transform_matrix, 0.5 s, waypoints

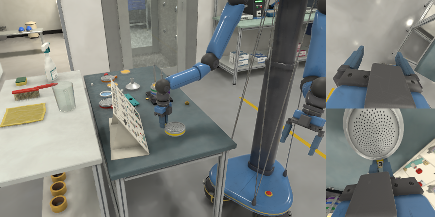R 554 -329 60, 0 0 -100, 99 14 0, 17. L 548 318 225, 43 -6 -90, -14 -99 0, 93. Base. Camera 1448 486 822, -65 -59 -48, -66 75 -2
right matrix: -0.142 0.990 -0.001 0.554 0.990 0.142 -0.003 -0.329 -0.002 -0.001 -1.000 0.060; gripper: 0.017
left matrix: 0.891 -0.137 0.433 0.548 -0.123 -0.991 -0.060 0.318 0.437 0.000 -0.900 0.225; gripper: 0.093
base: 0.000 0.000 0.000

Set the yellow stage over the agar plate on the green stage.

right matrix: 0.425 0.905 -0.001 0.547 0.905 -0.425 0.002 -0.324 0.001 -0.001 -1.000 0.128; gripper: 0.000
left matrix: 0.891 -0.137 0.433 0.548 -0.123 -0.991 -0.060 0.317 0.437 0.001 -0.899 0.226
